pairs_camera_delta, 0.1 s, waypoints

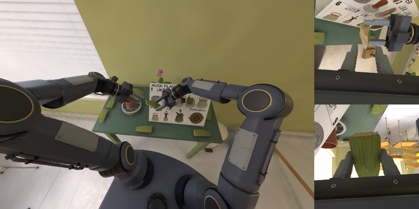R -2 7 655, -76 49 43, 16 78 -60, 48. L -97 -29 581, 75 30 59, 64 -55 -54, 32. Base. Camera 736, 0 -61 -80

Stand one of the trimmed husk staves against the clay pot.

R: position x=+1 y=+0 z=+0 rotation rx=+0.1 ry=+0.4 rz=-0.3 grip=-10 | L: position x=+2 y=+1 z=+2
